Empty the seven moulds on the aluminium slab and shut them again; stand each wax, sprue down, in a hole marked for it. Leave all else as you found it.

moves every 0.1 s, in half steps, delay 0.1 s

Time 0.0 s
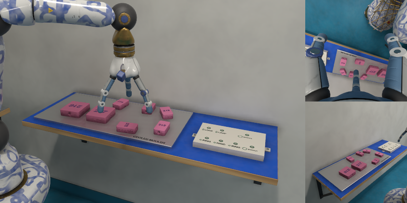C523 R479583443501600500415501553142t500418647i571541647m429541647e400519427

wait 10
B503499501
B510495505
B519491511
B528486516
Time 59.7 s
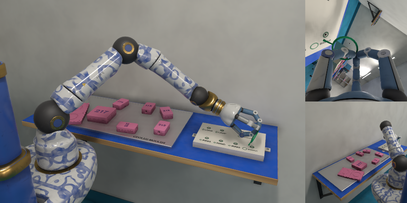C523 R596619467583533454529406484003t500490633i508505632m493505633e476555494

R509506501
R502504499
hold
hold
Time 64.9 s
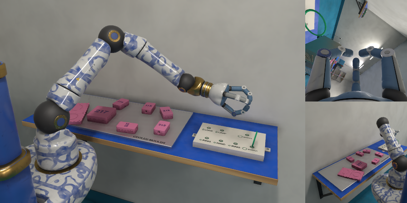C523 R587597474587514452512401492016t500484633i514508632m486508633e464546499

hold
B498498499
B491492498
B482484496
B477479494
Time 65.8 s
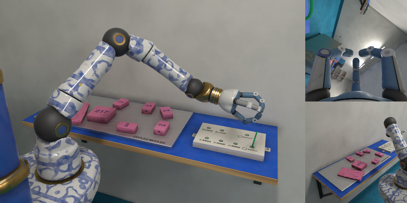C523 R592597457586514451512401492016t500484633i514508632m486508633e470546485

hold
hold
hold
hold
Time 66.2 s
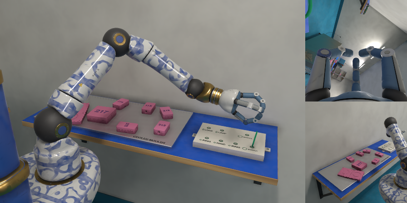C523 R592597458586514451512401492016t500484633i514508632m486508633e470546485

R470490512494498507500t500498500i502502500m498501500
R437482527485494517500t500492500i507505500m493504500
R409480538469488531500t500487501i512507500m488507500
R395488543454482548500t500485502i515508504m485509504
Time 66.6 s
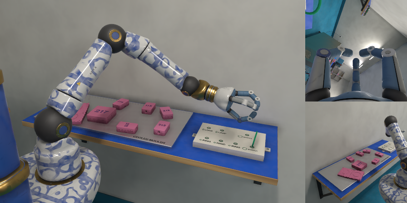C523 R588596459586515451515401496018t500483633i515508632m485508633e464541484

R390492543447474555500t500486507i516509511m485509510
R394494542445470556500t500482512i516509513m487507511
R398498540445466556500t500481511i513508509m484509510
R402498541445464556500t500483506i515509505m484510505
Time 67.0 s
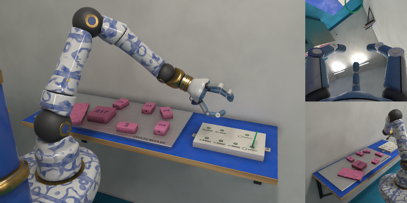C523 R563594470585532459548421539062t500462640i535520642m466519641e447527475

R403500538446460553500t500485501i516509501m483510502
R405500537447456551500t500483499i517510500m483510500
R407500537446452549500t500483500i517510500m483509500
R408502538448448548500t500480500i516509500m484509500
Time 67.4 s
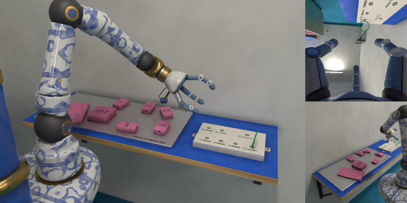C523 R544595477582547467554460574100t500443647i550529647m449529647e435520461

R408504538451446545500t500487500
R408504538452444542500
R407504537454440542500t500498500
R409504536455436539500
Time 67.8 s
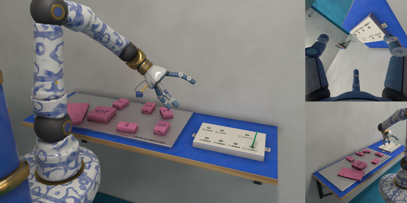C523 R521596487573564478518513597142t500421647i569539647m431540647e428517448

R409506536457434538500
R411508537460432535500
R409508538463428532500
R409508538465426531500
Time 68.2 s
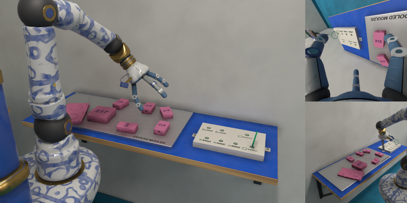C523 R502598495563577489464541584142t500420647i569540647m431540647e425517439

R409508538466424528500
R409510538471424524500
R407510537475422523500
R408510538476420522500
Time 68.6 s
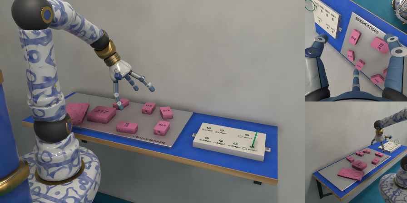C523 R481600503550587500420546539142t500420647i569540647m431540647e424517432

R408512538479416519500
R408514538482414515500
R405516537486416514500
R406516539489416511500e520502501
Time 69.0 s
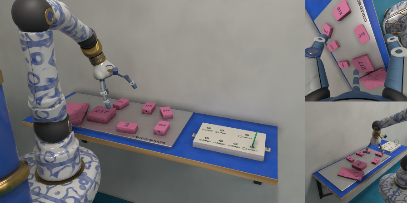C523 R461603512535593512410537477142t500420647i569540647m431540647e426517429

R404518540493414509500
R402522541496412506500
R400526541500412504500
R396530543503414503500
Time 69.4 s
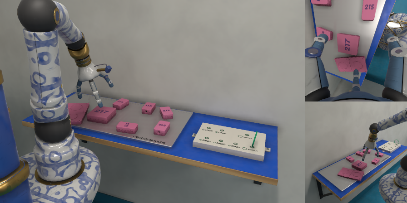C523 R440607520519595523441530425142t500420647i569540647m431540647e429518431

R393538544506420500500
R395548543508428499500
R416556533506454500500
R446556521503480501500
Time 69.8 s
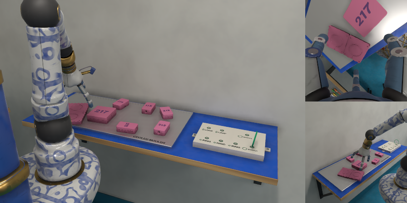C523 R420614529505595531487532406142t500420647i569539647m431540647e427517440

R472536511503492503500
hold
R500500500501500502500
hold
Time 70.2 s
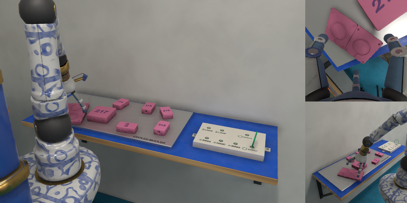C523 R409624533500594534502534406142t500420647i569539647m431540647e422517448

hold
R498524501
R494548502500502500500
R494552502
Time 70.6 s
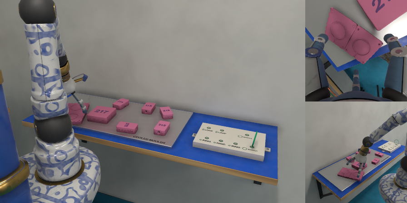C523 R409625533500594534501534406142t500420647i569539647m431540647e421517449

R498542501
R501530497
R501518497
R500508500
